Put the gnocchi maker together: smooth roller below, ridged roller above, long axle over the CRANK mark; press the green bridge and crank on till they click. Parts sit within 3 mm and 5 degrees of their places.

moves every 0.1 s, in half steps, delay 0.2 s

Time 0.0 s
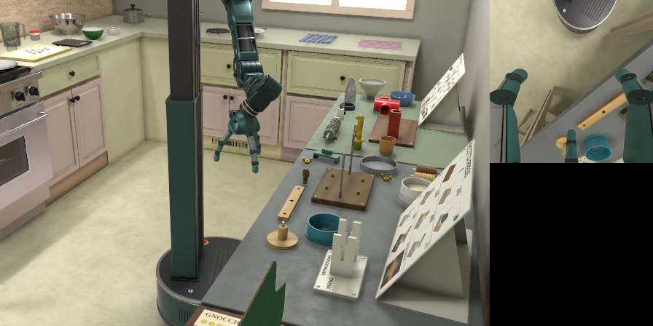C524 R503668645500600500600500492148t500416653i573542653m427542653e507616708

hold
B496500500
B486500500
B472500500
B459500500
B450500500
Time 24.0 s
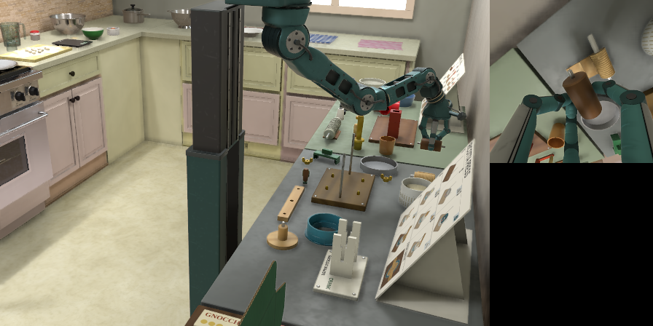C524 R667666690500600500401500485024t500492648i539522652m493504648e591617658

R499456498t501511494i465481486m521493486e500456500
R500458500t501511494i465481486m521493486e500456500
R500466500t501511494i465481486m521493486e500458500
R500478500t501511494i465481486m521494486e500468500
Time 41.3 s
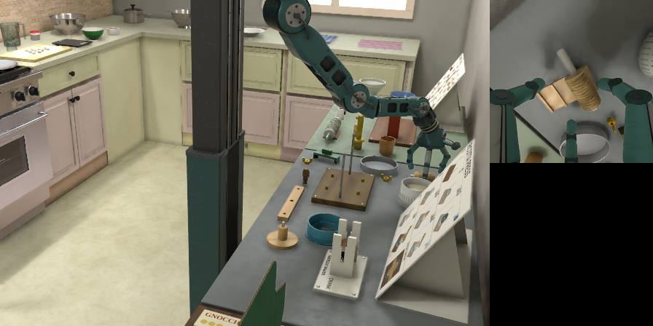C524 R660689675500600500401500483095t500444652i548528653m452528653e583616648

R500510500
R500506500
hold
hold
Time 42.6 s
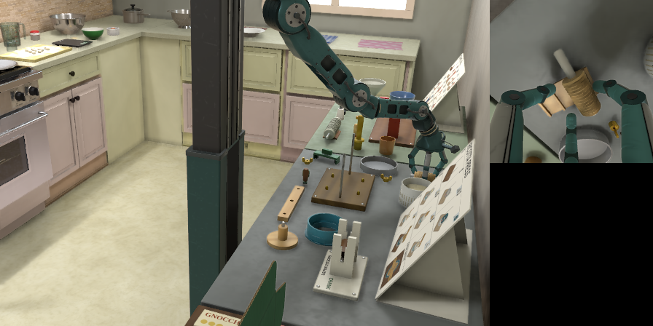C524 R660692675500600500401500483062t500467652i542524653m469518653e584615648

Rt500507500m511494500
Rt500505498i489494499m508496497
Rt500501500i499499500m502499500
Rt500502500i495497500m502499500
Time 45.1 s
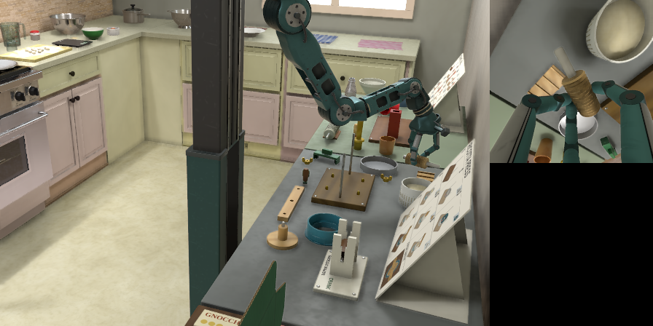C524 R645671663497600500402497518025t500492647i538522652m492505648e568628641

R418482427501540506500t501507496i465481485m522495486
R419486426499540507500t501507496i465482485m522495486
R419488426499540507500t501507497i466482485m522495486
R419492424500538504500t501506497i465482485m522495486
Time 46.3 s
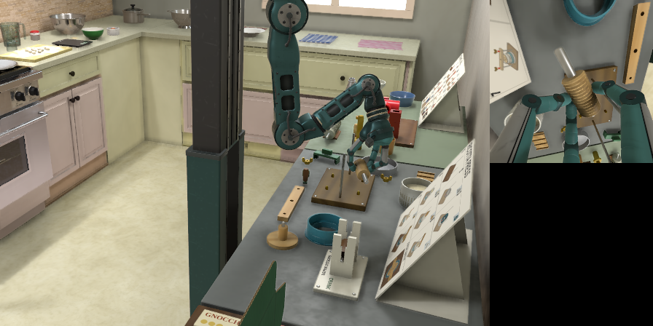C524 R591663616491599509452487587025t500491647i538522652m491505648e530638626

R414496429499538507500t502505498i466482485m522498487
R414496429501538506500t502505497i465482484m522498487
R414496429501536506500t502505497i465482484m522498487
R415496430500536509500t502504497i465482484m522499487
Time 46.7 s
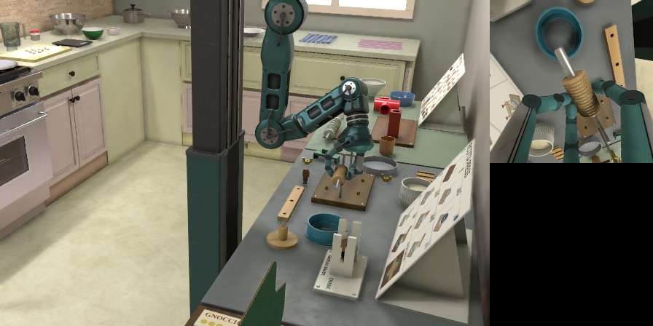C524 R572662600491599513478486597026t500491648i538522652m491505648e521638630

R415494430500538509500t502504498i466482485m522499488
R414494429499538507500t502504498i466482484m522499487
R412494429499536507500t502504498i466482484m522499487
R410492430499536507500t502504498i465482484m522500488
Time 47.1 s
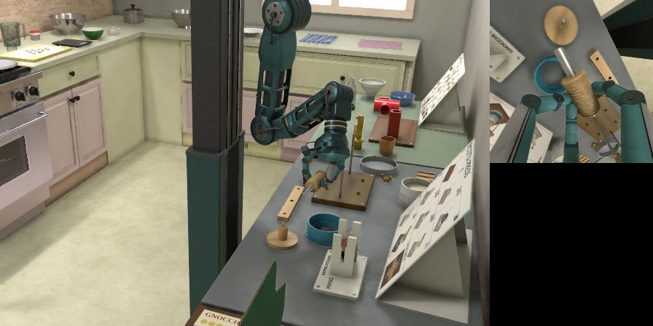C524 R554660586491598517506484598026t500491648i538522652m491505648e523638634

R410490430497538508500t502504499i466482485m522500488
R411492432497538508500t502503499i466482485m522500488
R411492432499536507500t502503498i465482484m522500488
R411490432498536505500t502503498i465482484m522501488
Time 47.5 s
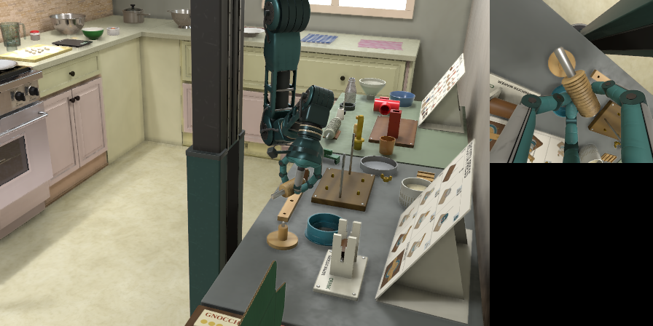C524 R534659572492598519534485593026t500491648i538522652m491505648e529638627

R415490435498534505500t502503498i465482484m522501488
R426492445500530504500t502503498i466482484m522501488
R446494461500522504500t502503498i465482484m522501488
R467496475500512504500t502503498i466483484m522501488
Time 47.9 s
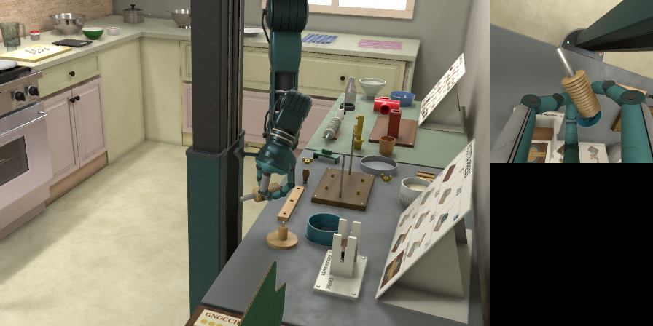C524 R516657558495598520558487581026t500490648i538522652m491505648e529637613

R486496489t502503499i466483484m522501488
R497498497499502503500t502503499i466483484m522501488
Rt502503499i465482484m522501488
Rt502503498i465482484m522501488
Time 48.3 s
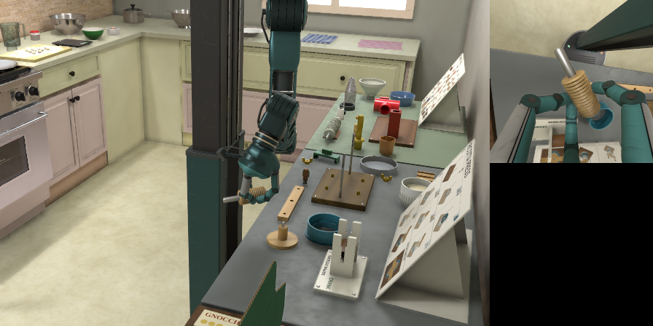C524 R510656554495598521565488575026t500490648i538522651m491505648e528636609

Rt502503499i466483485m522501489 B499500503
Rt502503499i466483485m522501489 B495500515
Rt502503499i465483485m522501489 B490500532
R499498503t502503498i465482484m522501488 B485499548
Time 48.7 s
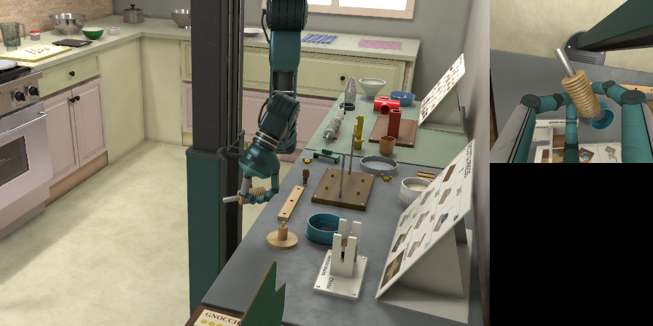C524 R510656554494598520564488576026t500490648i538522651m491505648e528636610

Rt502503498i465482484m522501488 B481499559
R499498503t502503498i465483484m522501488 B478499565
R500498500500498500500t502503499i466483485m522501489 B478499566
Rt502503499i466483485m522501489 B479499564
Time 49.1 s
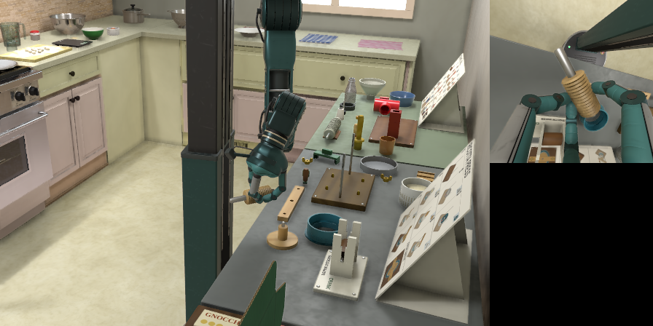C524 R515656557491598519552488584026t500490648i538522651m491505648e524636615

Rt502503499i465483485m522501489 B482499555
Rt502503498i465482484m522501488 B486499543
Rt502503498i465482484m522501488 B491500527
R500498500t502503498i465483484m522501488 B496500511
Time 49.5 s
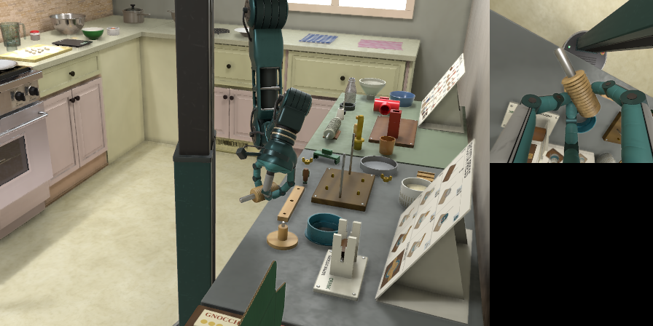C524 R520656561488598517535488593026t500490648i538522651m491505649e519636619

R500500500500502500500t502503499i466483485m522501489 B498500508
Rt502503499i466483485m522501489 B496500519
Rt502503499i465483485m522501489 B492500535
Rt502503498i465482484m522501488 B488499548
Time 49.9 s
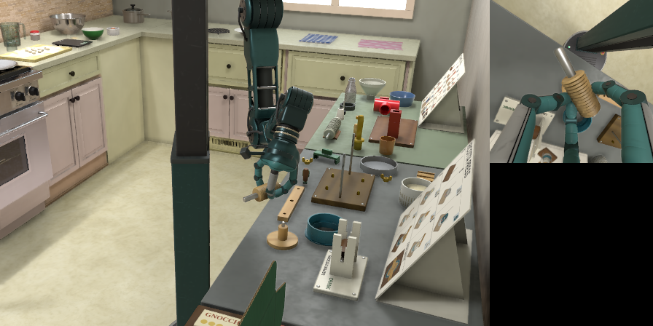C524 R522656562487598516532488594026t500490648i538522651m491505648e518636620

R496496502t502504498i465482484m522501488 B485499559
Rt502503498i465483484m522501488 B484499566
R500498500500498500500t502503499i466483485m522501489 B483499570
Rt502503499i466483485m522501489 B482499573
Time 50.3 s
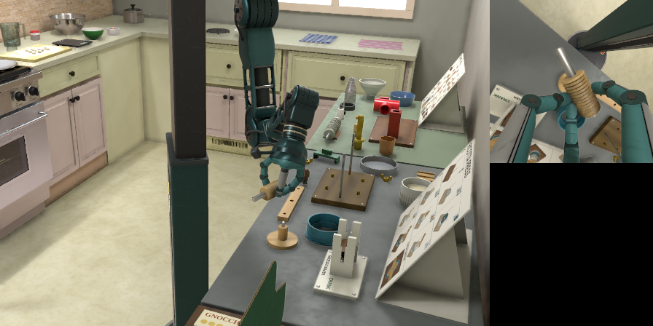C524 R527656567485598514517488598026t500490648i538522651m491505648e514636624

Rt502503498i465483484m522501488 B482499573
Rt502504498i465482484m522501489 B483499570
Rt502503498i465483484m522501488 B484499564
Rt502503499i466483485m522501489 B486499556
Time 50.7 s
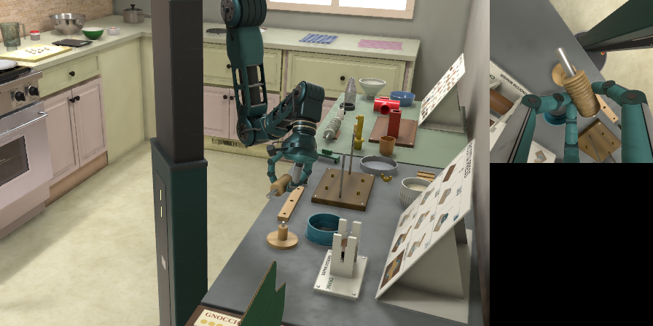C524 R534656575482598510494488599026t500490648i538522651m491505649e508636627

Rt502503499i466483485m522501489 B489499545
Rt502503498i465483484m521501488 B493499532
Rt502504498i465482484m521501489 B496499518
Rt502504498i465483484m521501488
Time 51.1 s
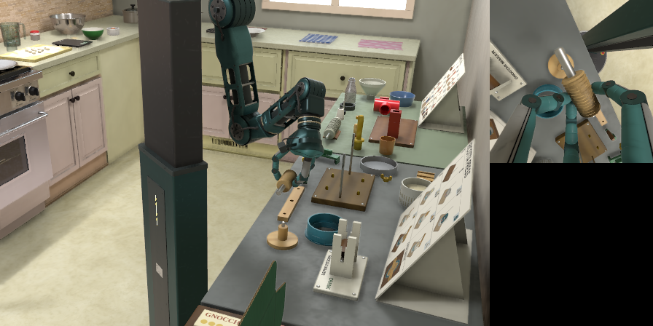C524 R537656581481598507478488597026t500490648i538522651m491505649e504636629

R500500500500502500500t502503499i466483485m521501489
Rt502503499i466483485m521501489
Rt502503498i465483484m521501489
Rt502504498i465482484m521501489
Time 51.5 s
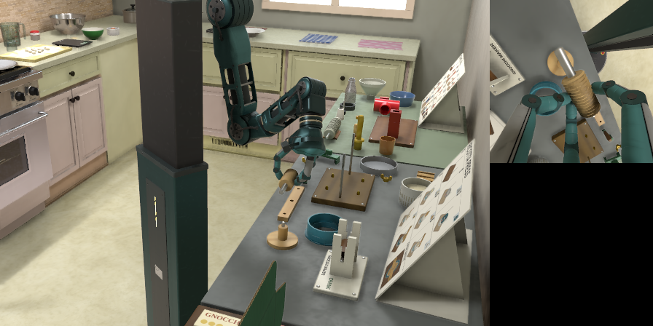C524 R538656582481598507477488597026t500490648i538522651m491505648e504636629

R500498500t502504498i465483484m521501489
Rt502503498i466483485m521501489
Rt502503498i466483485m521501489
R500498500t502503498i465483484m521501489
Rt502503498i465483484m521501489
R506498493t502503499i465483485m521501489 B500500500
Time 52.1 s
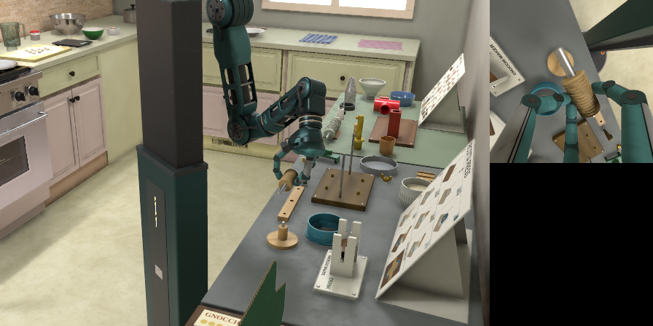C524 R538656582481598507477488597026t500490648i538522651m491505648e504636629

R518496477t502503499i465483485m521501489
R533492457t502504499i465483485m521501489
R548488440t502504498i465483484m521501489
R557486427t502504498i465483484m521501489
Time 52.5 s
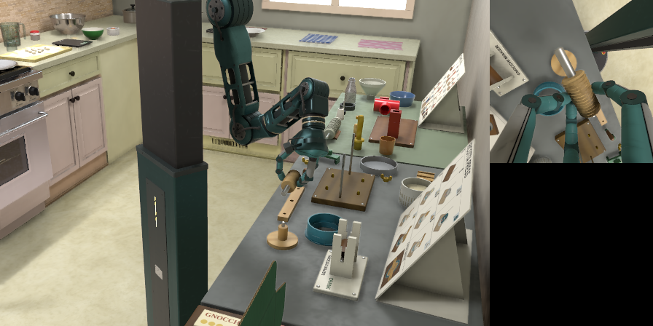C524 R542656577481598507477488597026t500490648i538522651m491505648e508635625

R560486423t502504498i465483485m521501489
R559486426t502503498i466483485m521501489
R559486426t502503498i465483485m521501489
R558486424t502504498i465483484m521501489
